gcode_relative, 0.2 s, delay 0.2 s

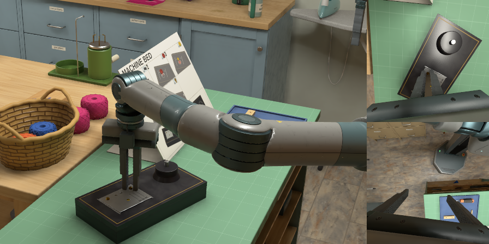R 364 -337 295, 0 0 -100, 0 100 0, 128. L 618 536 67, 0 0 -100, -90 -43 0, 15. Base. Camera -193 1541 843, 50 -76 -42, -83 -56 3

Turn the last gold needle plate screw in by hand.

T2 G91 G1 X0.4 Y0.0 Z-0.5 A0.0 B0.1 C23.7 S15.4
